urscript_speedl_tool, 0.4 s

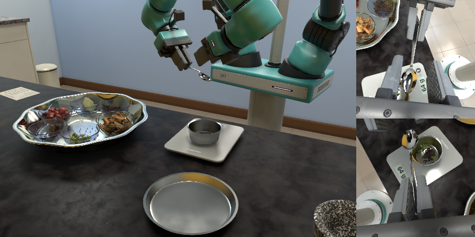R 18 213 864, 45 69 -57, -79 0 -62, 8. L 75 179 798, -51 58 63, 78 0 63, 37. Camera 419, 0 41 91, 100 0 0

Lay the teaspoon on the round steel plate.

speedl(in_tool([0.001, 0.001, 0.000, 0.00, 0.00, 0.00]), a=5) # right
rq_move(254) # right
speedl(in_tool([0.000, 0.001, 0.010, 0.00, 0.00, 0.00]), a=5) # left
rq_move(155) # left
